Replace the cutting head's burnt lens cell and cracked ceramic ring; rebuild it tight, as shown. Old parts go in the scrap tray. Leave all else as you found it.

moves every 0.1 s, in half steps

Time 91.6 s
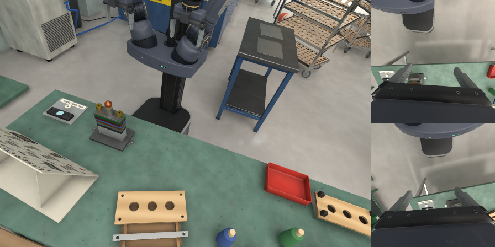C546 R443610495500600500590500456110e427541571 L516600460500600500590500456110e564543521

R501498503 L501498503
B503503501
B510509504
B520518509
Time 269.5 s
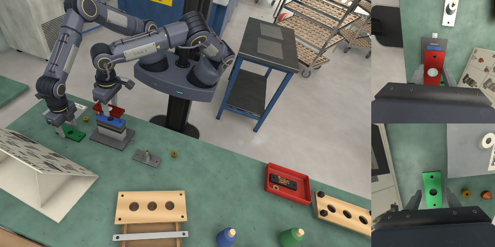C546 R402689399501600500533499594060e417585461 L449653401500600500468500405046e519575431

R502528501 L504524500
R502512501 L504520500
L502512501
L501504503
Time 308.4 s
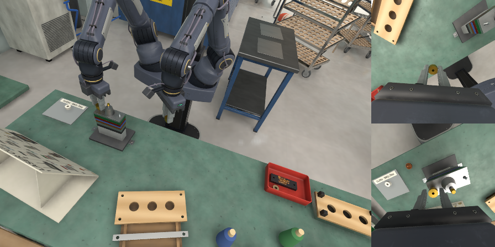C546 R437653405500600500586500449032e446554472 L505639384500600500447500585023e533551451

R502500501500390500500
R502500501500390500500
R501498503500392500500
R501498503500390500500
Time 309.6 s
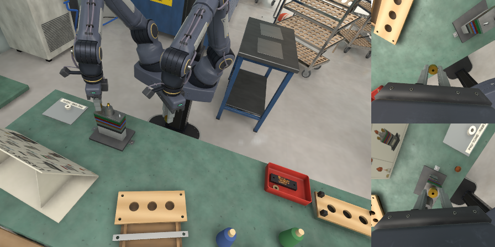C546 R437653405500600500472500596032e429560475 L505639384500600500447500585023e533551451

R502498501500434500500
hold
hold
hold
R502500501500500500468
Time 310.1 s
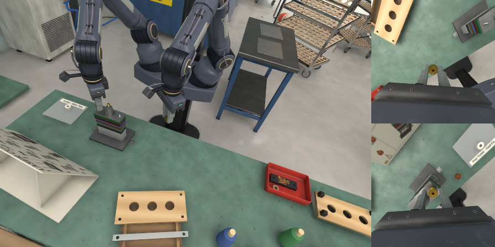C546 R437653405500600500453500588032e427561476 L505639384500600500447500585023e533551451

hold
hold
hold
hold
hold
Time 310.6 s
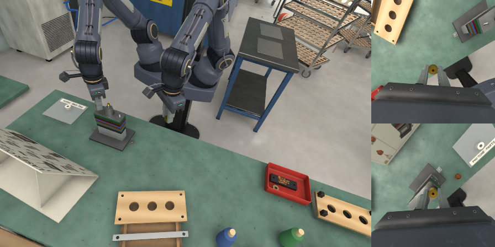C546 R437653405500600501453500588023e427561475 L505639384500600500447500585023e533551451

R502498501499524502500
R502498501499566502500
R502498501500598500500
R502498501500606500500
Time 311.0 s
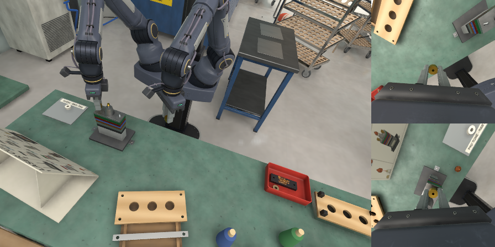C546 R437653405500600500492500600023e430560475 L505639384500600500447500585023e533551451

R502498501500610500500
R502498501500608500500
R502498501500608500500
R502498501500610500500
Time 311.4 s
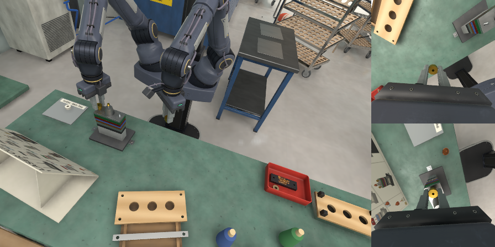C546 R437653405500600500565500576022e435558474 L505639384500600500447500585023e533551451

R502498501500610500500
R502498501500608500500
R502498501500610500500
R502498501500610500500
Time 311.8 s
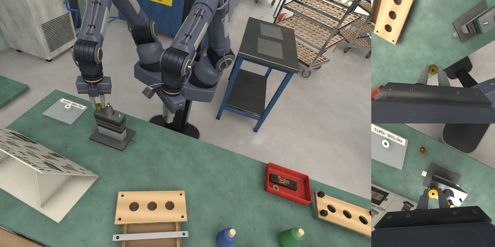C546 R437653405501600500600499506022e440556473 L505639384500600500447500585023e533551451

R502498501502610501500
R502498501502610501500
R502498501500608500500
R502498501499608502500
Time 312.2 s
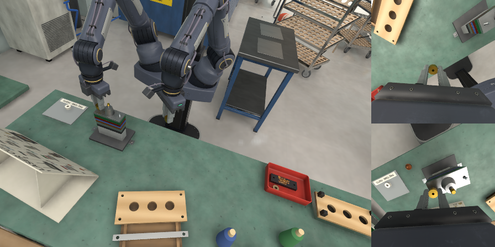C546 R437653405501600500574500433022e447554472 L505639384500600500447500585023e533551451

R502498501499610502500
R502498501500608500500
R502498501502610501500
R502498501502608501500
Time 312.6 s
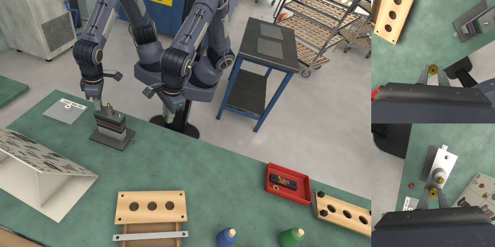C546 R437654405501600500503500400022e453554470 L505639384500600500447500585023e533551451

R501498503502610501500
R501498503500608500500
R501498503502610501500
R501498503502610501500
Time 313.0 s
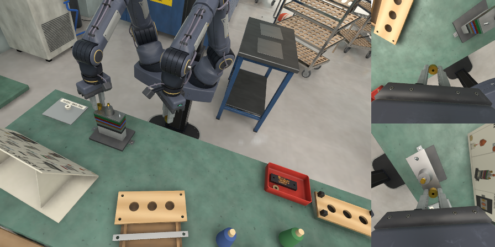C546 R437654405501600500430500428022e461554468 L505639384500600500447500585023e533551451

R501498503502610501500
R501498503502608501500
R501498503500584500500
R501498503500542500500
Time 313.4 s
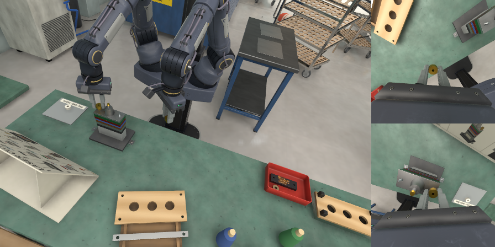C546 R437654405501600500400501495022e469555466 L505639384500600500447500585023e533551451

hold
hold
R501498503502500501510
hold
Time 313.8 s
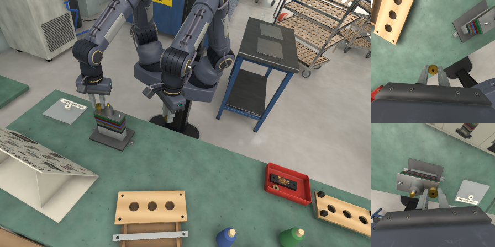C546 R437654405500600500400500500022e469556465 L505639384500600500447500585023e533551452

hold
hold
R502498501500492500500
R502498501500456500500
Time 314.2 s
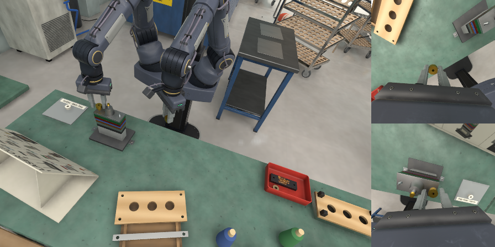C546 R437653405500600501400500498032e469556465 L505639384500600500447500585023e533551451

R501498503500416500500
R501498503498394499500
R502498501498390499500
R502498501500392500500
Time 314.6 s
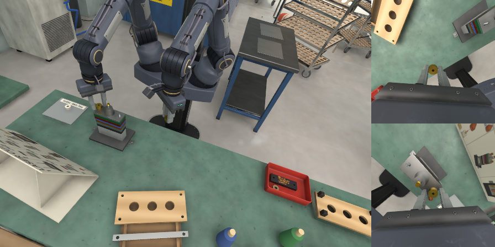C546 R437653405500600500425500434032e462554468 L505639384500600500447500585023e533551451

R502498501500392500500
R499498502500392500500
R501500503500392500500
R501500503500390500500
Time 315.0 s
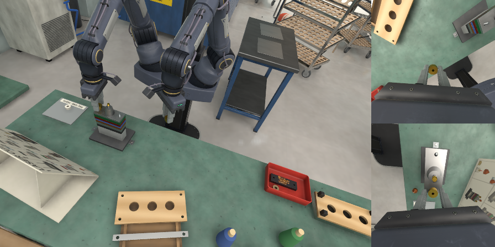C546 R437654405500600500495500400032e454554470 L505639384500600500447500585023e533551451

R501498503500392500500
R502498501501392498500
R502498501501390498500
R501498503500394500500
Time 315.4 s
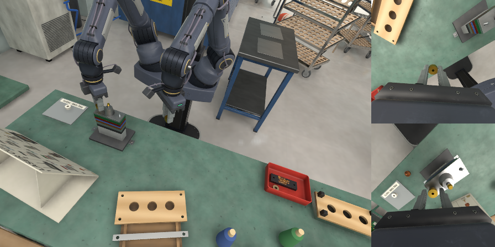C546 R437654405500600501568500427032e447554472 L505639384500600500447500585023e533551451

R501498503500392500500
R502498501500392500500
R502498501500390500500
R502498501498390499500
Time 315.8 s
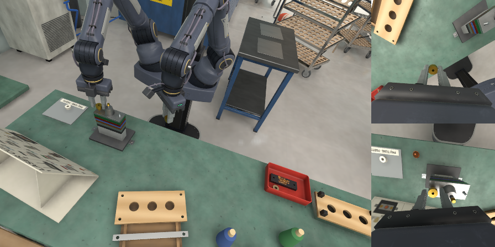C546 R437653405500600500600500498032e441556473 L505639384500600500447500585023e533551451

R501500503500392500500
R501500503500390500500
R502498501500390500500
R502498501500390500500
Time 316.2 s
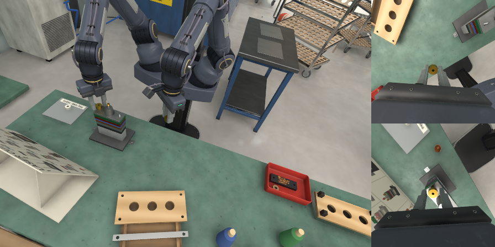C546 R437653405500600500572500569032e435557474 L505639384500600500447500585023e533551451

R502498501500390500500
R501500503500390500500
R501498503500392500500
R502498501500390500500
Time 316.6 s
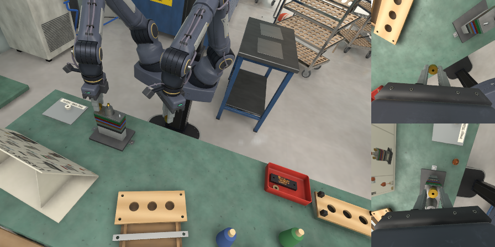C546 R437653405500600500500500600032e430560475 L505639384500600500447500585023e533551451

R502498501500398500500
R501500503500434500500
hold
hold
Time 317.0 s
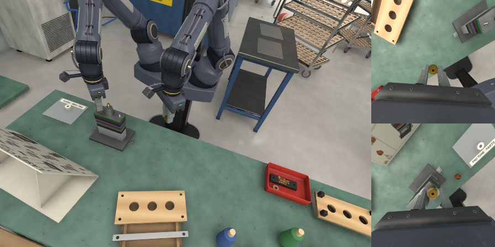C546 R437654405500600500453500588032e427562476 L505639384500600500447500585023e533551451

hold
R502498501500500500468
hold
hold
hold
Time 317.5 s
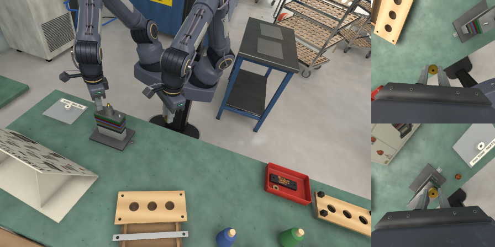C546 R437654405500600500453500588024e427562476 L505639384500600500447500585023e533551451

hold
hold
R502498501500524500500
R502498501500566500500
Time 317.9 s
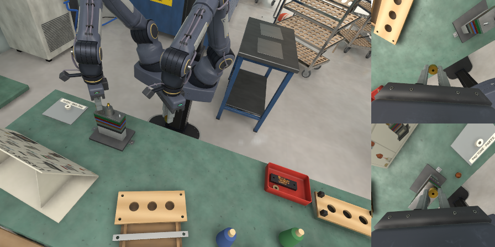C546 R437654405500600500464500593024e427561475 L505639384500600500447500585023e533551451

R502498501500598500500
R502498501500610500500
R502498501500608500500
R502498501500610500500
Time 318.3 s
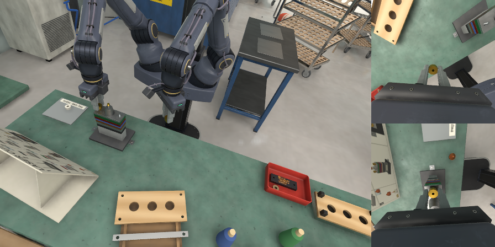C546 R437654405500600500541500591024e432559475 L505639384500600500447500585023e533551451

R502498501500608500500
R502498501500608500500
R502498501500610500500
R502498501502610501500
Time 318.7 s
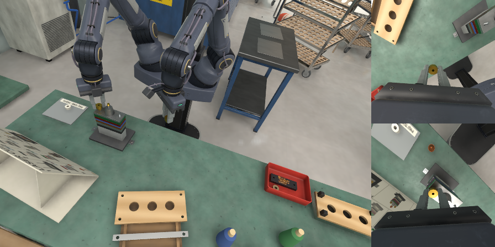C546 R437654405500600500594500534024e437557474 L505639384500600500447500585023e533551451

R502498501502610501500
R502498501500610500500
R502498501499608502500
R502498501499610502500
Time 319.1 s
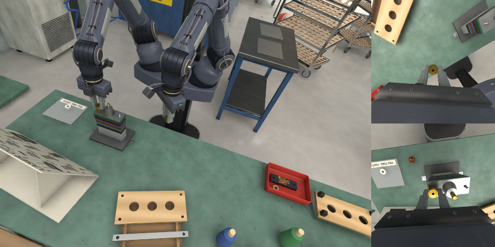C546 R437654405500600500590500456024e443555473 L505639384500600500447500585023e533551451

R502498501499608502500
R502498501500608500500
R502498501500610500500
R502498501500610500500
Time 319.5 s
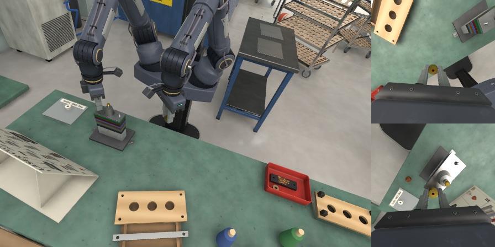C546 R437654405501600500533500405024e449554471 L505639384500600500447500585023e533551451

R502498501502610501500e542500486
R502498501502612501500
R502498501502610501500
R502498501500606500500
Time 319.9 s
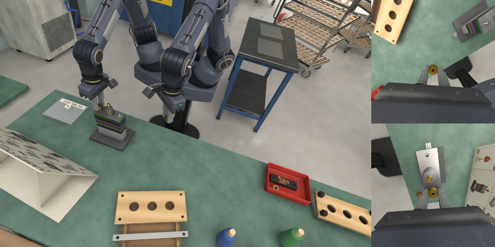C546 R437654405500600500454500411024e458554469 L505639384500600500447500585023e533551451

R502498501500608500500
R502498501500610500500
R502498501502608501500
R502498501502610501500
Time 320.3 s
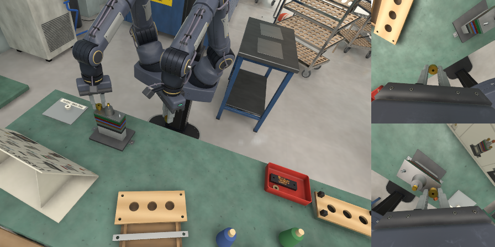C546 R437654405500600500404501471024e465555466 L505639384500600500447500585023e533551451

R502498501500586500500
R502498501499542502500
hold
hold
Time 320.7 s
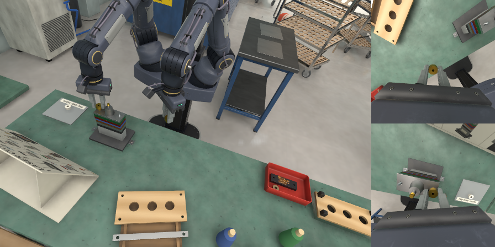C546 R437654405500600500400500500024e470556465 L505639384500600500447500585023e533551451

hold
R502498501500498500510
R502498501500498500508
hold
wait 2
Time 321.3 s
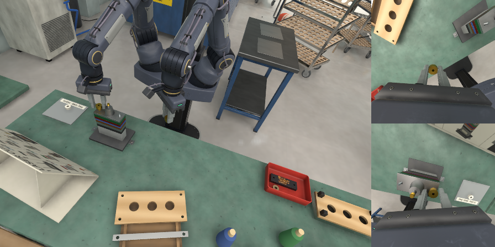C546 R437654405500600500400500499032e470556465 L505639384500600500447500585023e533551451

R501498503
R501498503500476500500
R501498503500432500500
R502500504500400500500
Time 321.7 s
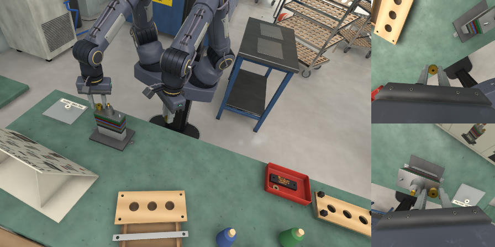C546 R437654405500600501403500477032e467555466 L505639384500600500447500585023e533551451

R501498503500390500500
R499498502500386500500
R499498502498386499500
R501498503498388499500
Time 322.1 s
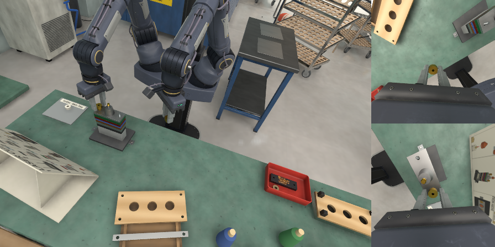C546 R437654405500600500450500413032e459554468 L505639384500600500447500585023e533551451

R501498503500386500500
R502500501500388500500
R502498501500388500500
R501498503500388500500
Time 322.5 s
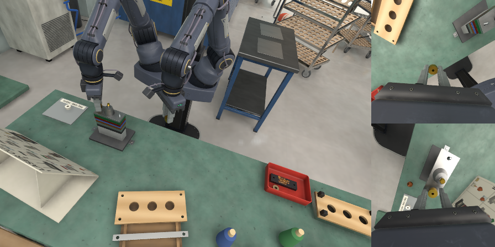C546 R437654405500600500530500405032e451554471 L505639384500600500447500585023e533551451

R501498503500386500500
R502498501500386500500
R502498501500386500500
R502500501500386500500
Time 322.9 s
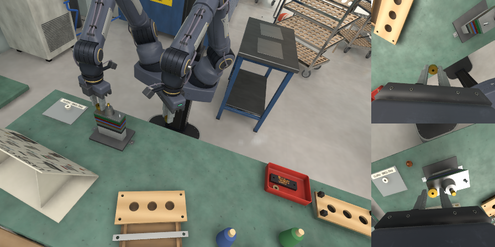C546 R437654405500600500590500457032e444555472 L505639384500600500447500585023e533551451

R501500503500386500500
R501498503500386500500
R501498503500388500500
R502498501500388500500
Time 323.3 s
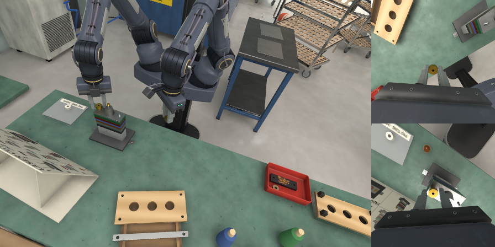C546 R437654405500600500592500539032e438556474 L505639384500600500447500585023e533551451

R502498501500388500500
R502498501500386500500
R502498501500388500500
R502498501500386500500
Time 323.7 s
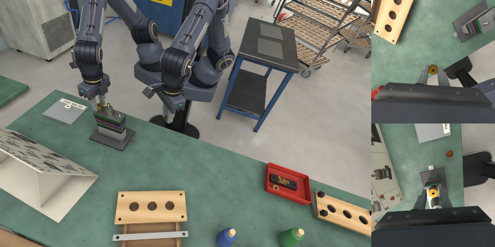C546 R437654405500600500534500594032e432559475 L505639384500600500447500585023e533551451

R501500503500388500500
R502500501500412500500
R503498502500456500500
hold
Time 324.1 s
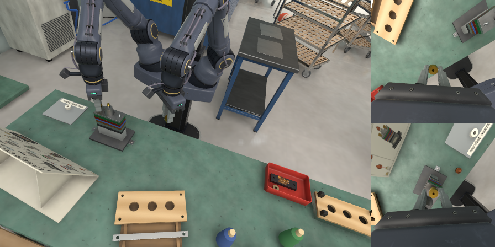C546 R437654405500600500474500597032e428561475 L505639384500600500447500585023e533551451

hold
hold
R502500501500500500468
hold
hold
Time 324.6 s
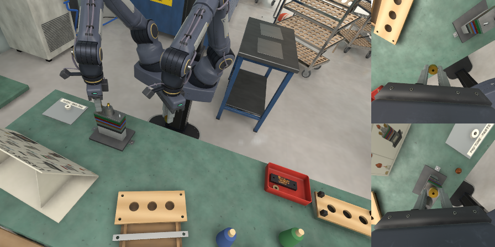C546 R437654405500600501474500597031e428561475 L505639384500600500447500585023e533551451

R501498503
hold
hold
R502498501500524500500
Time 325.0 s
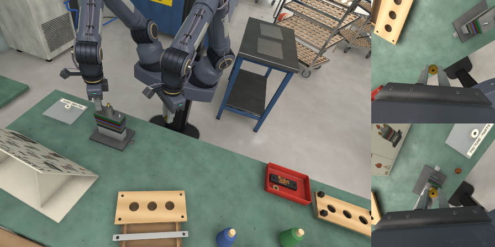C546 R437654405500600501475499597022e428561475 L505639384500600500447500585023e533551451

R502498501500566500500
R502498501499598502500
R502498501499610502500
R502498501500610500500
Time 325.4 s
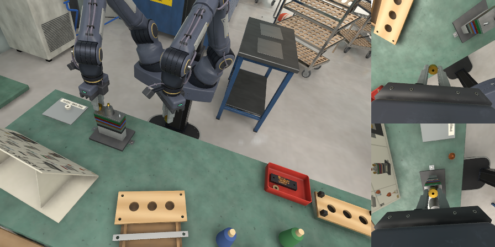C546 R437654405500600500544499590022e432559475 L505639384500600500447500585023e533551451

R502498501500610500500
R502498501499608502500
R502498501499610502500
R502498501500608500500
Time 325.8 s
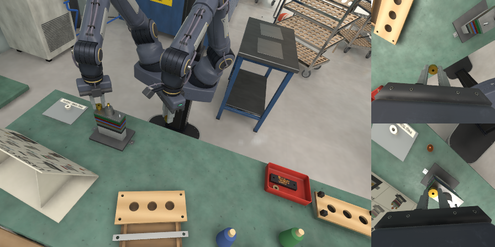C546 R437654405500600500595500531022e438557474 L505639384500600500447500585023e533551451

R501498503500608500500
R501498503500608500500
R502498501502610501500
R502498501502608501500
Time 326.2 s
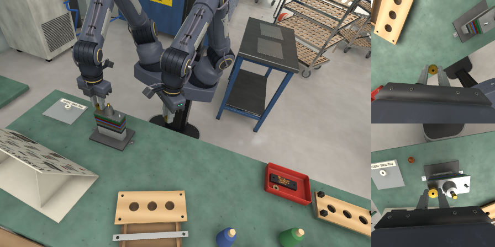C546 R437654405501600500589500454022e443555472 L505639384500600500447500585023e533551451

R502498501499608502500
R502498501499610502500
R502498501500610500500
R502498501500608500500
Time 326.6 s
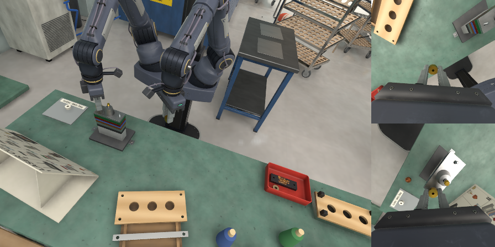C546 R437654405500600500529500404022e450554471 L505639384500600500447500585023e533551451

R502498501502610501500
R502498501502610501500
R502498501500610500500
R502498501500608500500
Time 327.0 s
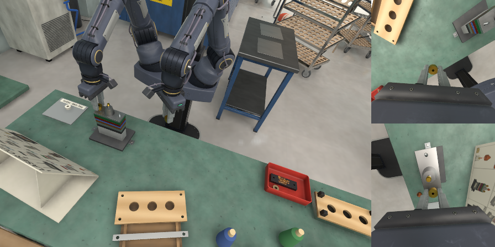C546 R437654405500600500453500412022e457554469 L505639384500600500447500585023e533551451

R502498501500608500500
R502498501500612500500
R502498501502610501500
R502498501502614501500
